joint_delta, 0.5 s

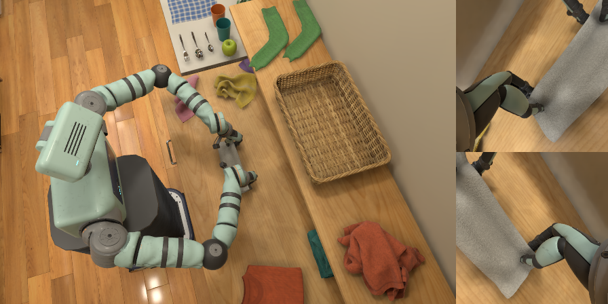R joints 75 39 -78 88 76 -76 84, 537 -75 830, -23 -3 -97, 96 17 -23, 12, tips 13 25 105, 17 48 107, 5 51 107. L joints 67 42 -70 92 75 -81 80, 533 106 832, -23 4 -97, -96 17 23, 14, tips 13 -24 105, 18 -49 107, 3 -52 107. Torso joints 248. Base. Camera 399 -444 2130, 8 37 -93, 96 -28 -4

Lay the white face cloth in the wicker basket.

R497508501520470504519549t500477499i500528498m499524499 L494507502517473509512547t499521499i499472499m501476498 B500500500
